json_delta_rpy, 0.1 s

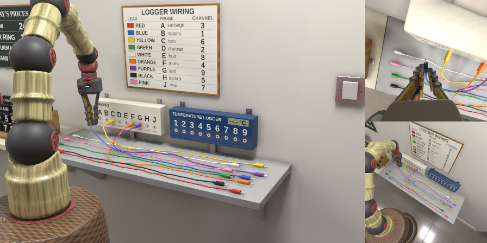R 587 297 97, 1 1 -100, 35 -94 0, 11. Base. Camera -637 -837 549, 83 48 -28, 49 -87 -3

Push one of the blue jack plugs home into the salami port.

{"arm": {"position": {"x": 7.4, "y": -1.5, "z": 0.1}, "rotation": {"roll": 0.2, "pitch": -0.1, "yaw": -5.2}, "grip": 0.00}}
